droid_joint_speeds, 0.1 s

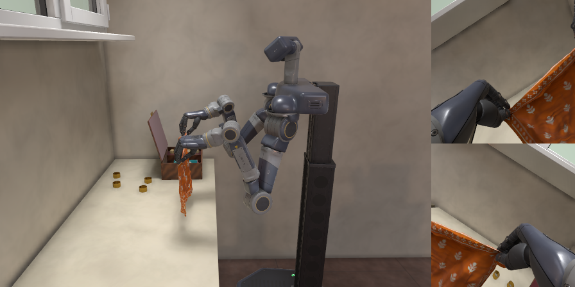R joints -3 46 -36 116 1 -92 34, 498 29 1144, 43 24 -87, 86 19 47, 0, tips 15 37 125, 21 50 125, 4 50 127, -13 47 122, -27 48 110. L joints 40 25 -14 132 30 -91 0, 466 271 1109, 48 -11 -87, -88 -4 -47, 0, tips 16 -38 124, 22 -50 126, 5 -47 125, -13 -47 122, -27 -49 110. Torso joints 614. Base. Camera 199 1466 1542, 10 -95 -29, -99 -11 0

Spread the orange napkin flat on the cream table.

[-0.01, -0.05, -0.03, 0.12, -0.05, -0.08, 0.02, 1.00, 0.000, 0.000, 0.000, 0.000, 0.000, 0.000, 0.000, 0.000, 0.000, 0.000, 0.000, 0.000, 0.000, 0.000, 0.000, 0.03, -0.08, 0.02, 0.09, 0.03, -0.03, -0.03, 1.00, 0.000, 0.000, 0.000, 0.000, 0.000, 0.000, 0.000, 0.000, 0.000, 0.000, 0.000, 0.000, 0.000, 0.000, 0.000, 0.000, 0.000, 0.000, 0.00]
